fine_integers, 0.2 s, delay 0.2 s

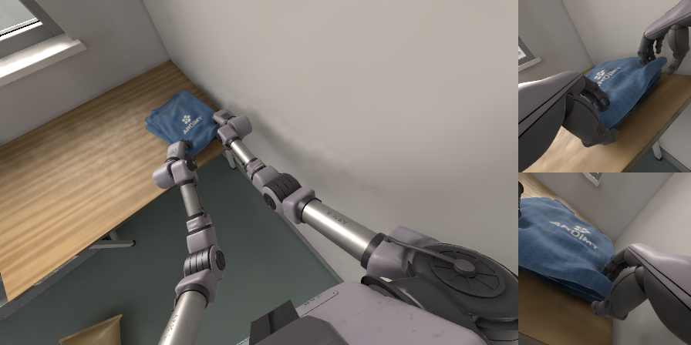R 754 -78 71, 30 8 -95, 92 25 32, 44, tips 15 17 124, 23 76 126, 5 76 125, -13 77 121, -34 76 110. L 680 93 74, 28 -28 -92, -95 9 -31, 44, tips 15 -17 125, 23 -76 125, 5 -76 125, -13 -76 122, -34 -77 109. Base. Camera 211 -24 776, 33 -16 -93, -43 -90 0
75403,-7752,7113,17783,23209,3791,4387,1471,1737,12432,2310,7605,12563,500,7643,12498,-1344,7667,12132,-3424,7650,10977,68011,9343,7440,-20127,22971,-6259,4392,1491,-1722,12469,2311,-7608,12537,500,-7621,12525,-1338,-7616,12192,-3436,-7704,10924,0,0,0

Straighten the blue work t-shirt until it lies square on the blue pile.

75379,-7663,6980,17821,23248,3721,3033,1475,2443,12434,2186,6704,12483,500,7022,12494,-1317,6969,12133,-3287,7174,10976,68088,9337,7290,-20183,23016,-6231,2874,1494,-2571,12472,2280,-6781,12537,500,-6850,12535,-1319,-6807,12192,-3262,-6852,10924,-10,-9,0
